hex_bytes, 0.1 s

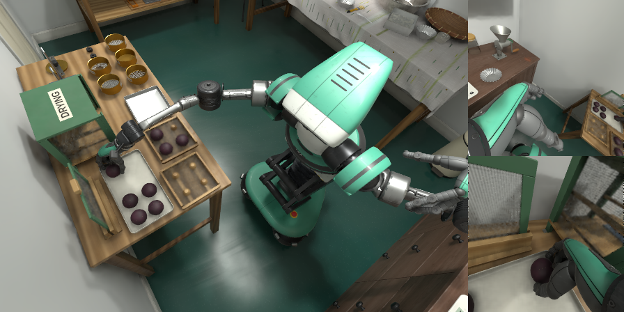R -405 873 430, -6 95 -31, -98 0 19, 40, tips 15 9 124, 15 84 125, 6 44 74, -10 40 66, -22 39 59. L 429 459 226, -73 63 26, 13 -24 96, 96, tips 15 12 123, 21 -106 124, 4 -106 125, -13 -107 122, -28 -104 102. Base. Camera 891, 7 86 50, 100 -8 0

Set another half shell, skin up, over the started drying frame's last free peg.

7FC7F9805800800800964800800800800800800800800800800800800800800800800800800800800800000800800800800800800800800800800800800800800800800800800
